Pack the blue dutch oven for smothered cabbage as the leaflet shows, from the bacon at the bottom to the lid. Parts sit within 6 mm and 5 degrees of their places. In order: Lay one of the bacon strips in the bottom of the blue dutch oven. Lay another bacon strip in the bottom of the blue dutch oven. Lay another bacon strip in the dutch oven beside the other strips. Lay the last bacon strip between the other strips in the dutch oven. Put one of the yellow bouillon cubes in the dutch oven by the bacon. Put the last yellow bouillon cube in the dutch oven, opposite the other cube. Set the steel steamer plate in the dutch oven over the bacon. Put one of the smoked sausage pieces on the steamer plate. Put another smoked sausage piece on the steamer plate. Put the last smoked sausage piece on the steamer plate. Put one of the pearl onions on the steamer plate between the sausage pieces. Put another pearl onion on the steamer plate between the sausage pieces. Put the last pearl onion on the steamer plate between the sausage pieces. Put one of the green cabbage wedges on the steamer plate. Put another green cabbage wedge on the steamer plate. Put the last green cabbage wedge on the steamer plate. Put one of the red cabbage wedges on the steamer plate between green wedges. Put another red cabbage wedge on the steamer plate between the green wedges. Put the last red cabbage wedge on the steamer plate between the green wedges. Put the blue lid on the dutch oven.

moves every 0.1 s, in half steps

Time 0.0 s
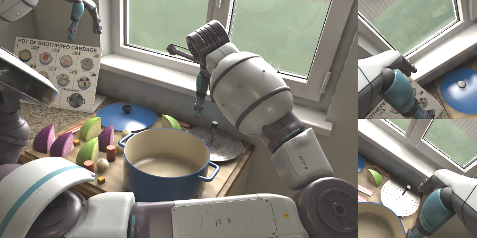C528 R529601463500600500548500588119t521486652i530630654m506630655e572596352 L414574550500600500452500413119t521514652i530370654m506370654e308583504

hold
R500502500 L500502500
hold
Re499492496 Le496494498
Re499486491 L500502500e492488496
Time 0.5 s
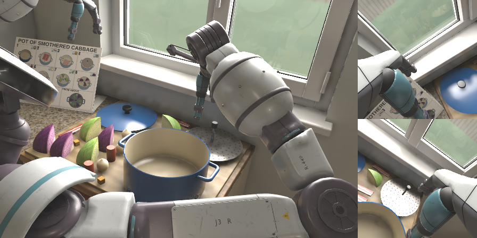C528 R529601463500600500548500588119t521486652i530630654m506630655e572596352 L414574550500600500452500413119t521514652i530370654m506370654e308583504

R500500500e499482488 Le488482494
Re498482487 Le488482494
Re498478487 Le488480494
Re499476484 Le488480494
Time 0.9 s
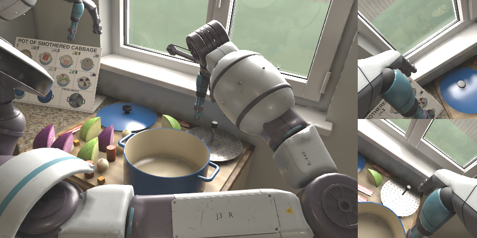C528 R528601463500600500548500588119t521486652i530630654m506630655e571592350 L414574550500600500452500413119t521514652i530370654m506370654e306579503

Re499474484 Le485476493
Re499472484 Le484474491
Re499470484 Le484472491
R500502500e499470484 Le487474492
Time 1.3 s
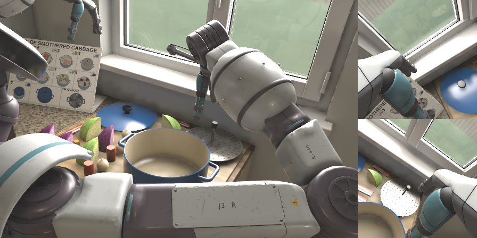C528 R529601463500600499548500588119t521486652i530630654m506630655e571586347 L414574550500600500451500413119t521514652i530370654m506370654e303574501

Re498472487 Le487474492
Re498474487 Le487474492
Re498472487 Le487474492
R500500500e498474489 L500500500e490476492
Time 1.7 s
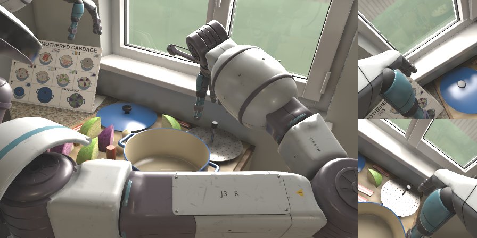C528 R529601463500600499548500588119t521486652i530630654m506630655e571580344 L414574550500600500452500413119t521514652i530370654m506370654e300568499

R500498500e499478491 L500498500e491480494
Re499482491 L500498500e495484496
Re498484494 Le495486496
R500500500e499492496 L500500500e495490496
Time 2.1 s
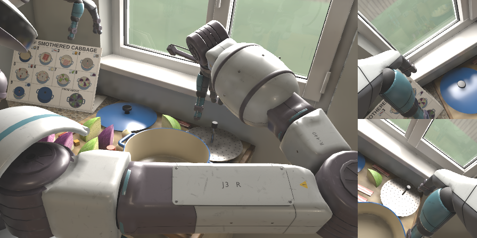C528 R529601463500600499548500588119t521486652i530630654m506630655e570577342 L414574550500600500451500413119t521514652i530370654m506370654e299565498

hold
hold
hold
hold
hold
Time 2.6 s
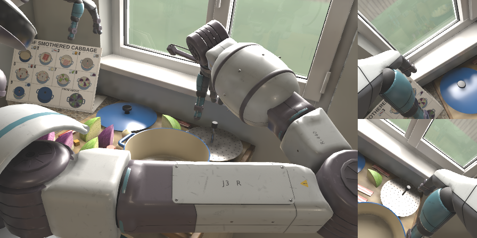C528 R529601463500600500548500588119t521486652i530630654m506630655e570576342 L414574550500600500451500413119t521514652i530370654m506370654e298564498

B494500500
B481500500
B464500500
B450500500
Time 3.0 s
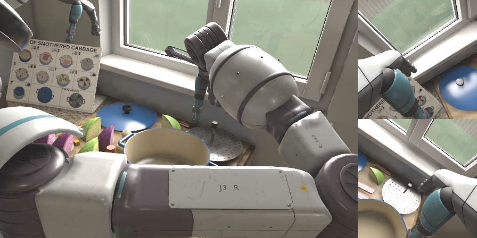C528 R526602459499600499548501588119t521486652i530630654m506630655e567576336 L412575546499600500451499413119t521514652i530370654m506370654e295564492

B444500500
B446500499
B457500499
B473500500
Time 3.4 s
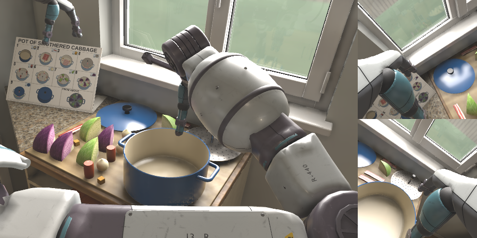C528 R514600436500600500548499587119t521486652i530630654m506630655e557576317 L400572524500600501451501413119t521514652i530370654m506370654e285564474

hold
hold
hold
hold
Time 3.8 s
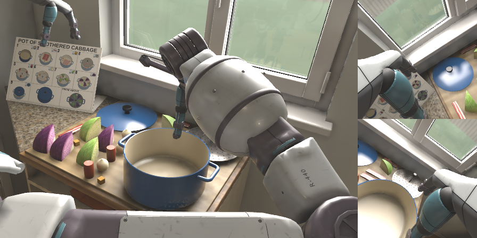C528 R514601436500600500548500588119t521486652i530630654m506630655e556576315 L399574524500600501451500413119t521514652i530370654m506370654e284564471

hold
hold
hold
hold
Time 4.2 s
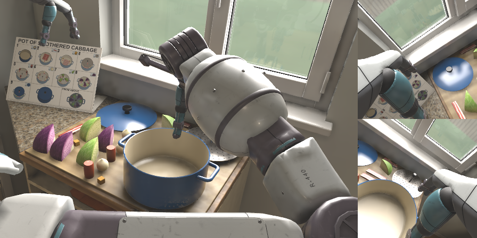C528 R514600436500600500548500588119t521486652i530630654m506630655e556576315 L399573523500600501451500413119t521514652i530370654m506370654e284564471

hold
hold
hold
Li499500500m500504500
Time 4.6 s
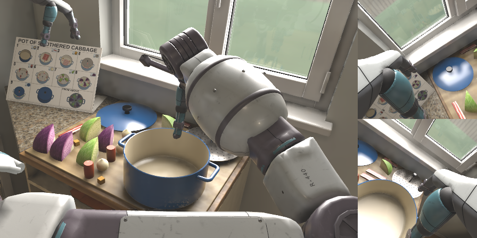C528 R514601436500600500548500588119t521486652i530630654m506630655e556576315 L399574524500600500451500413119t521514652i530370654m506370654e284564471

Li497500500m500529496
Li494500499m501562475
Li493500499m502562452
Lm502538449
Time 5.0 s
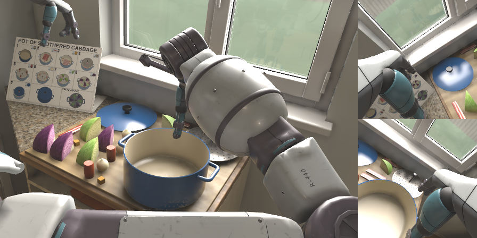C528 R514601436500600500548500588119t521486652i530630654m506630655e556576315 L399574524500600500451500413092t521514652i524371653m507431628e284564471

Lm502514470
hold
Lm500502493
hold
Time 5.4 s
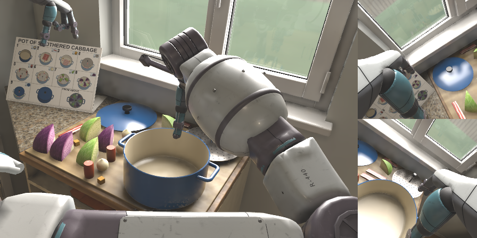C528 R514601436500600500548500588119t521486652i530630654m506630655e556576315 L399574523500600500451500413085t522514652i522371653m509445597e284564471

hold
hold
hold
Re500514507
Re502532511
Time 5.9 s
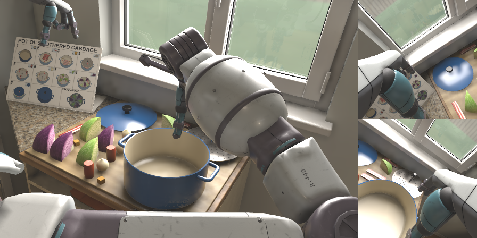C528 R514600436500600500548500588119t521486652i530630654m506630655e556577316 L399574523500600500451500413086t522514652i522371653m508445593e284564471

Re502536513
Re500532514
Re500536517
Re500538517
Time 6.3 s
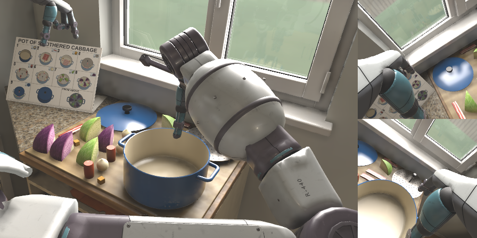C528 R514600436500600500548500588119t521486652i530630654m506630655e556584318 L399573524500600500451500413086t522514652i522371653m508445593e284564471

Re500542517
Re498538518
Re498540518
Re496540522
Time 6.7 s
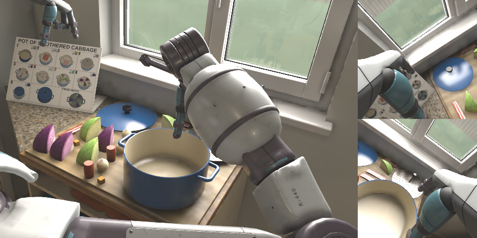C528 R514600436500600500548500588119t521486652i530630654m506630655e555592322 L399573524500600500451500413086t522514652i522371653m508445593e284564471

Re496542522
Re494542526
Re492546527
Re490546528
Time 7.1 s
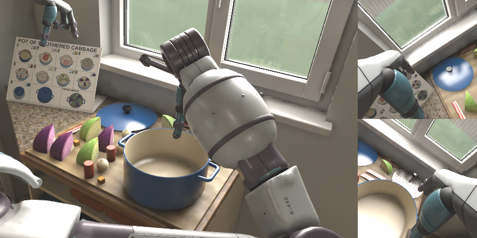C528 R514601436500600500548500588119t521486652i530630654m506630655e554601327 L399574524500600500451500413086t522514652i522371653m508445593e284564471

Re488546532
Re488548532
Re487548533
R502500492499498498500e490538517 L501508497500506500500t500497501i500510502
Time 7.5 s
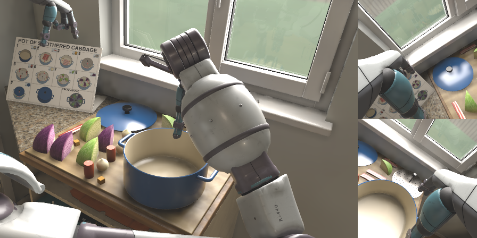C528 R514600436500600500548500588119t521486652i530630654m506630655e552611333 L399574524500600500451500413086t522514652i522371653m508445593e284564471

R508498473499496498500e498518482 L502524492501516502500t500494501i500514502
R516494445500492500500e506498438 L501548484502530503500t500491501i500514501
R525490417500486500500e511486393 L501570477503546505500t500490500i500511500
R531490396500482500500 L502584472506558505500t500490500i500510500
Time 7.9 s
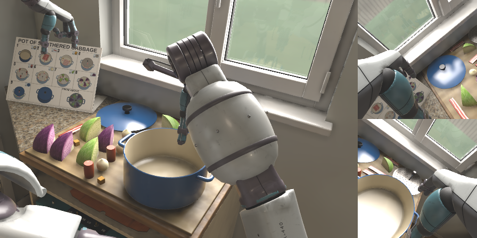C528 R516600429500600500545500589119t521486652i530630654m506630655e552612322 L400580522498600502439500421069t522506653i522386654m508445593e280568470

R532490388500480500500 L502592472506564505500t500490500i500511500
R527490401498484501500 L503580473504556502500t500489500i500511500
R518492434498490501500 L501556484503536501500t500489500i500511500
R511496463499494503500 L500532493502520499500t500489500i500510500
